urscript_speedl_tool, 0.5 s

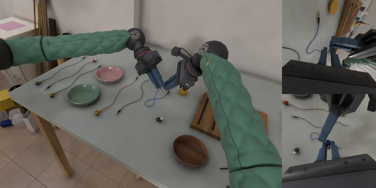R 129 412 533, -49 82 30, 19 -23 95, 15. L 95 406 529, 50 56 -65, 48 -81 -33, 14. Camera 484, 4 66 75, 100 -6 0

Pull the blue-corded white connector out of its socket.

speedl(in_tool([0.000, 0.000, 0.000, 0.00, 0.00, 0.00]), a=5) # right
rq_move(255) # right
speedl(in_tool([0.000, 0.001, 0.002, 0.00, 0.01, 0.01]), a=5) # left
rq_move(255) # left
